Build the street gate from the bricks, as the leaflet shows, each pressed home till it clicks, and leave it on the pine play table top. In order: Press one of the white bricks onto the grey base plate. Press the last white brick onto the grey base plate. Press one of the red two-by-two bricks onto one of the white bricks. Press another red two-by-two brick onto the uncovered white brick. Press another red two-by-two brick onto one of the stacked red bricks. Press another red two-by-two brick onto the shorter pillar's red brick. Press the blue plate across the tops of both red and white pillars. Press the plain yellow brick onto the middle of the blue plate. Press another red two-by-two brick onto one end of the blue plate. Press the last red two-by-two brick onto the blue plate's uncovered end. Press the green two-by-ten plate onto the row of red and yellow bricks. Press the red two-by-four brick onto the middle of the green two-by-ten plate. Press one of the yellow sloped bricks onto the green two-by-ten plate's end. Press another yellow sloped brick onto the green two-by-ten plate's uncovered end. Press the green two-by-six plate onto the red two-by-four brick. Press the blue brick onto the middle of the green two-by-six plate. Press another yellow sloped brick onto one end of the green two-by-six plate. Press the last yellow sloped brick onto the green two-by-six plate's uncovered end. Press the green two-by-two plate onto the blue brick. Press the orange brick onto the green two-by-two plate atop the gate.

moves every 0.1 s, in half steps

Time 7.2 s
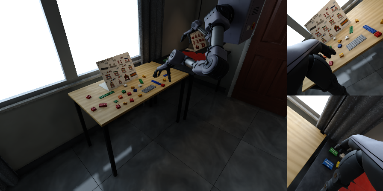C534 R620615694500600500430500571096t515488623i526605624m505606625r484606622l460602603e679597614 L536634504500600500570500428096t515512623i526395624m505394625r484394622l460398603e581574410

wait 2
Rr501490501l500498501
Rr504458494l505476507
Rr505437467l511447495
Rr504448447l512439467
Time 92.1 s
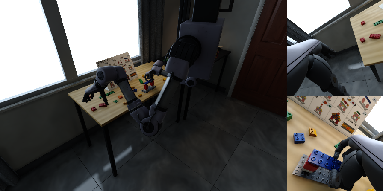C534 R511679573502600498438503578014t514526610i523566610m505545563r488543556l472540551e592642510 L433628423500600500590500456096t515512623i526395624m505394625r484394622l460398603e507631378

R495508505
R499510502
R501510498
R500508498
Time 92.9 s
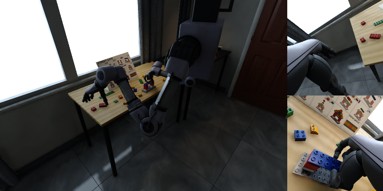C534 R510683574504600497437504578014t514526610i523566610m505545563r488543556l472540551e591642511 L433628424500600500590500456096t515512623i526395624m505394625r484394622l460398603e507631378

R500506500
R500506500
R502508500
R503512497
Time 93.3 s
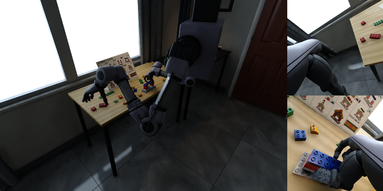C534 R510683574503600498437504578014t514526609i523566610m505545563r488543556l472540551e591642511 L433628424500600500590500456096t515512623i526395624m505394625r484394622l460398603e507631378

hold
hold
R502506500
R502500500
R500496500
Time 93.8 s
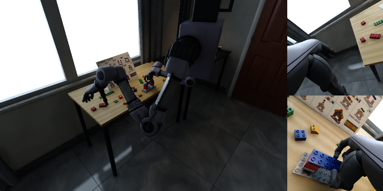C534 R511683574504600497437504578014t514526609i523566610m505545563r488543556l472540551e591642511 L433628424500600500590500456096t515512623i526395624m505394625r484394622l460398603e507632378

R500494500t507527485i498476485l500501500
R500492500
R500494500
hold
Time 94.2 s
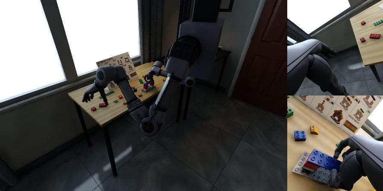C534 R511682574504600497437504578014t514526609i523566610m505545563r488543556l472541551e591642511 L433628424500600500590500456096t515512623i526395624m505394625r484394622l460398603e507631378

hold
R500498500499502502500
R500498502497504505500
R500500502
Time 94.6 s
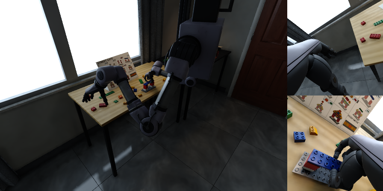C534 R511682574502600496438504579014t514526609i523566610m505545563r488543556l472541551e592642511 L433628424500600500590500456096t515512623i526395624m505394625r484394622l460398603e507631378

R500502500
R500504498
R500504500
R500504500
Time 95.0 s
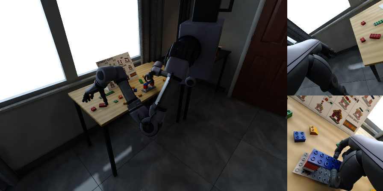C534 R511683574502600496438504579014t514526609i523566610m505545563r488543556l472541551e592642511 L433628423500600500590500456096t515512623i526395624m505394625r484394622l460398603e507631378

R500504500
R500504500
R502506500
R502508500
R503510497
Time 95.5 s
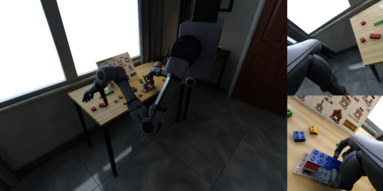C534 R510683574501600496438504579014t514526609i523566610m505545563r488543556l472541551e592642511 L433628424500600500590500456096t515512623i526395624m505394625r484394622l460398603e507631378

R503512497
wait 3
R502504500
R502500500t505521491i499481490
R500500500t502507497i500493497
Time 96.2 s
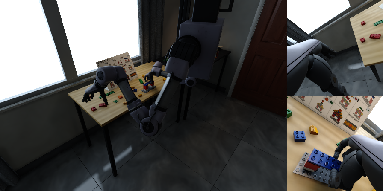C534 R511683574501600496438504579014t514526609i523566610m505545563r488543556l472541551e592642511 L433628424500600500590500456096t515512623i526395624m505394625r484394622l460398603e507632378

R500500500t500499500i500500499
Ri500501500
Rt500499500
Rt500498500i500502501
Rt500496500i500504500
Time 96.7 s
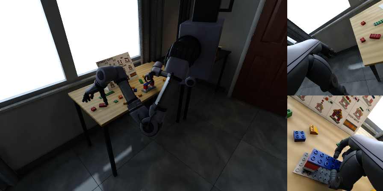C534 R511683574501600496438504579017t514524609i523568610m505545563r488543556l472541551e592642511 L433628424500600500590500456096t515512623i526395624m505394625r484394622l460398603e507631378

Rt500493500i501508500m500499503r500499503l500499502
Rm500499506r500498506l501498505
Rt501497500r500497507l501497505
Rm500500506r500498506l500498506
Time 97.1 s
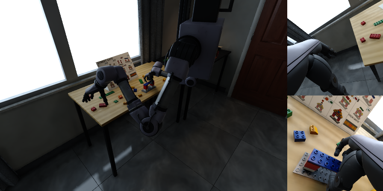C534 R511683574502600496438504579026t515518609i523575610m505544568r489540562l473538556e592642511 L433628424500600500590500456096t515512623i526395624m505394625r484394622l460398603e507631378

Rm500500506r500499504
R500498500r500500503
R500488500502500501500m500500503l500500501
R502478500505500503500
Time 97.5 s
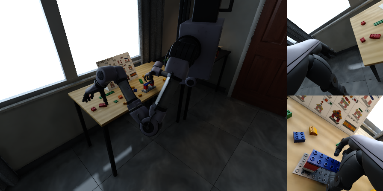C534 R511682574501600497438503579026t515518609i523575610m505544574r489540566l473538559e592642511 L433628424500600500590500456096t515512623i526395624m505394625r484394622l460398603e507631378

R504474499512500507500
R506476499517500512500
R506480499520500516500
R506484500520500514500
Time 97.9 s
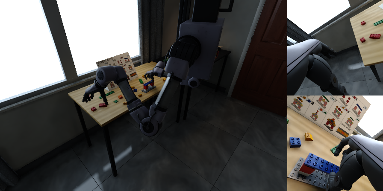C534 R511677574492599510439487578026t515518609i523575610m505544574r489540566l473537559e597642506 L433628423500600500590500456096t515512623i526395624m505394625r484394622l460398603e507631378

R504488499515500511500
R502494500510500508500
R502498500
hold
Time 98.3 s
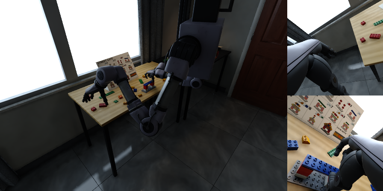C534 R512675574487598516440480577026t515518609i523575610m505544574r489540566l473537559e600642503 L433628423500600500590500456096t515512623i526395624m505394625r484394622l460398603e507631378

hold
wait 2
Rt513508503i501507502m500500505r500500502
Rt536526501i502527507m500510532r500499516l500499507
Rt548547490i505553498m500553551r499525547l499509530
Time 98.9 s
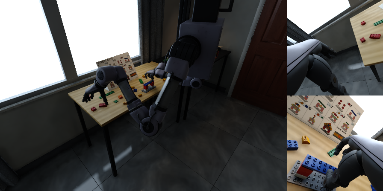C534 R512675575487598516440480577023t530526612i524584614m505543583r489539570l473537560e600642503 L433628424500600500590500456096t515512623i526395624m505394625r484394622l460398603e507631378

Rt538562473i506558484m500598530r494576547l491546544
Rt507563464i504539481m500599496r492598519l485576526
Rt492541474i502514490m500561476r492582485l485571500
Rt487520487i500504496m500512491r497531485
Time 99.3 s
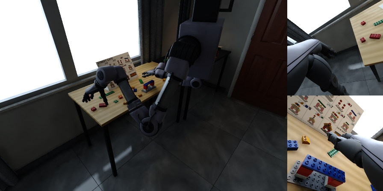C534 R512675575487598516440480577033t565597578i530641599m505649607r481632609l460605600e600642503 L433628424500600500590500456096t515512623i526395624m505394625r484394622l460398603e507631378

Rt495502500i499491509m500491506r499506494l497513490
Rt496488509i496462525m500452519r502477514l500498501
Rt489473513i493430529m500412497r507429510l508462514
Rt477460509i492421516m500411465r508406476l515427495
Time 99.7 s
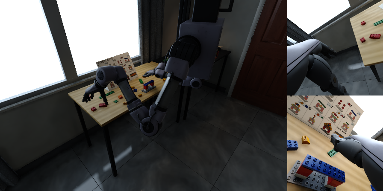C534 R512675575487598516440480577000t555590584i526607624m505599626r483612618l459607597e600642503 L433628424500600500590500456096t515512623i526395624m505394625r484394622l460398603e507631378

Rt467457497i494441501m500444449r506427453l514430471
Rt473467494i497471496r502470456l508459459
Rt485481496l502489474
Rt492493494i500499500m500500496r500499493
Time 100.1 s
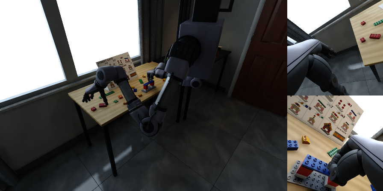C534 R512675575487598516440480577000t525546584i521549625m505543576r489539571l473537565e600642503 L433628424500600500590500456096t515512623i526395624m505394625r484394622l460398603e507631378

R500502500t497498497i500498499r500501495l500500495
R500510502t499499498r500501496
R502520501t499499499
R502518500t499500499i500499500l500500499
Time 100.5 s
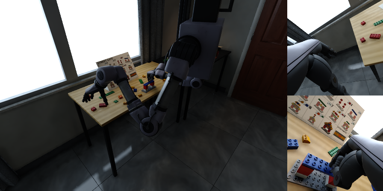C534 R512677575487598516440480577000t522544581i520547624m505544574r489540566l473537560e600642503 L433628424500600500590500456096t515512623i526395624m505394625r484394622l460398603e507631378

R501514498
R503514497i500499500
R505518497i500501500
R509524494
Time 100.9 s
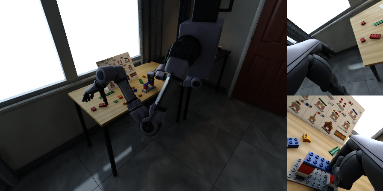C534 R512679575486598517440479577000t521544580i520545624m505544574r489540566l473537560e601642503 L433628424500600500590500456096t515512623i526395624m505394625r484394622l460398603e507631378

R510530491
R512532491i500503501
R512534491
R512534491
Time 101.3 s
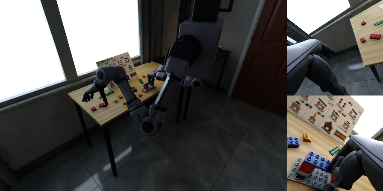C534 R512680575485597517440477577000t521544580i520545624m505544574r489540566l473537560e602641502 L433628424500600500590500456096t515512623i526395624m505394625r484394622l460398603e507631378

hold
Ri500503501
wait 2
R509526494i500504501
R505516497
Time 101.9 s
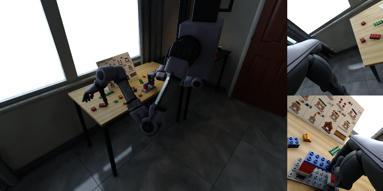C534 R512680574485597517440478577000t521544580i520546624m505544574r489540566l473537560e602642502 L433628424500600500590500456096t515512623i526395624m505394625r484394622l460398603e507632378

R502508500
R498502500i500504501
R498496500
R499490502
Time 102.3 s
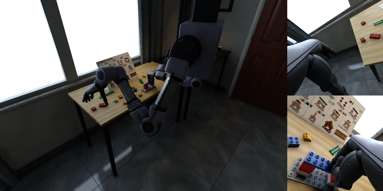C534 R512679575487598516440480577000t521544580i520547624m505544574r489540566l473537560e600642503 L433628424500600500590500456096t515512623i526395624m505394625r484394622l460398603e507632378

R499486502495502495500
R497486505487500489500i500502501
R497486505482500486500
R497486503482500486500i500501500
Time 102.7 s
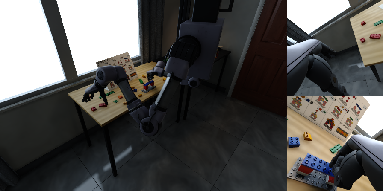C534 R512676575495600507439492579000t521544580i520548625m505544574r489540566l473537560e597642507 L433628424500600500590500456096t515512623i526395624m505394625r484394622l460398603e507631378

R498488500484500487500
R498492500490500492500
R500496500495500495500i500499500
Ri500497499
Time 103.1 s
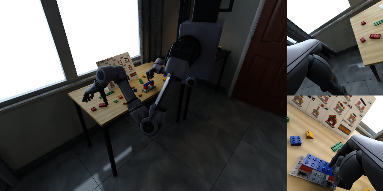C534 R512675575500600500439500579000t521544580i520547625m505544574r489540566l473537560e593642511 L433628424500600500590500456096t515512623i526395624m505394625r484394622l460398603e507631378

Ri500499500
hold
Ri500502501
Rt500500508i501509503m500500504
Rt498492529i502527505m500503522
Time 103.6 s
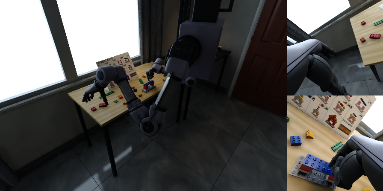C534 R512675575501600500439500579000t521544585i521551626m505544577r489540566l473537560e593642511 L433628424500600500590500456096t515512623i526395624m505394625r484394622l460398603e507631378

Rt496467543i504540504m500525543
Rt495449534i504546498m500549544
Rt496454516m500558528
Rt498471500i502522495m500537508
